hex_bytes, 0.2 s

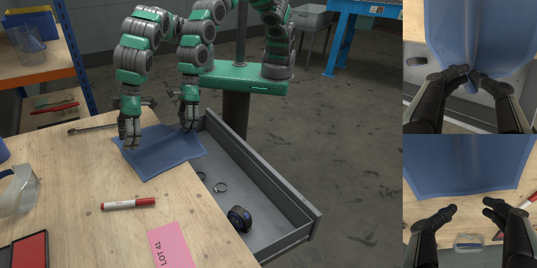R -240 472 623, -22 95 -23, 55 -7 -83, 46, tips 0 -32 145, 12 31 147, -12 31 147. L -67 510 739, -13 92 -36, -54 24 81, 0, tips 0 8 144, 12 -9 146, -12 -10 146. Camera 694, -2 59 81, 100 3 0

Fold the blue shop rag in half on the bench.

8778168BA7EF8077C2A1C800800800800800800800800800800800800800800800FFF800800800800800800800800800
